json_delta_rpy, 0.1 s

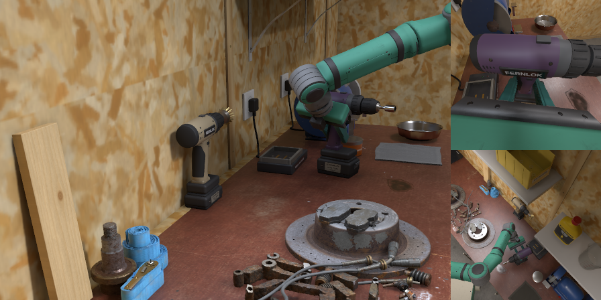R 171 -683 1004, -62 -46 -64, -51 85 -12, 38. Camera 960 484 1375, -35 -89 -28, -93 37 -3

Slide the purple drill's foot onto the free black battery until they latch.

{"arm": {"position": {"x": 0.3, "y": 0.0, "z": -3.2}, "rotation": {"roll": -0.2, "pitch": -0.2, "yaw": 0.1}, "grip": 0.61}}
